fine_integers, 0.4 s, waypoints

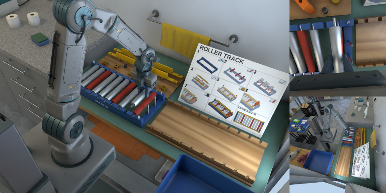R 444 -79 113, 0 0 -100, 0 -100 0, 27. Base. Camera -247 -539 912, 59 39 -70, 56 -83 1
44440,-7851,11306,31367,8,62,2710,0,0,0

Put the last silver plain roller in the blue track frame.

44434,-4605,8305,31412,7,43,0,0,2,-1
